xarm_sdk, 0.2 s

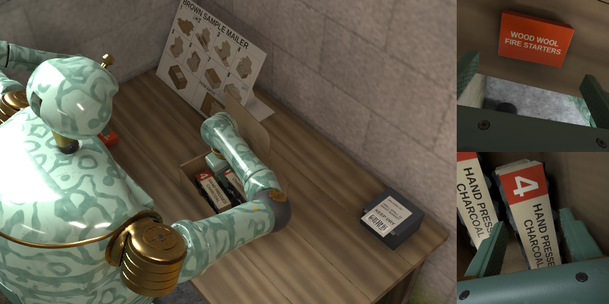R 478 24 90, 18 -3 -98, 97 -16 18, 57. L 312 483 87, -1 0 -100, 1 -100 0, 110. Base. Camera -156 -729 1283, 42 52 -74, 75 -66 -4
right.set_servo_cartesian([477.9, 24.3, 89.6, 169.5, 0.1, 80.9])
right.set_gripper_position(437)
left.set_servo_cartesian([311.5, 482.8, 87.0, 179.9, 0.7, 0.4])
left.set_gripper_position(850)
base.move(0.0, 0.0, 0.0)

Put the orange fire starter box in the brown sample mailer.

right.set_servo_cartesian([465.5, -2.4, 126.2, 170.5, 0.3, 80.9])
left.set_servo_cartesian([323.9, 485.1, 57.4, 179.9, 0.7, 0.9])
base.move(0.0, -0.1, 0.0)
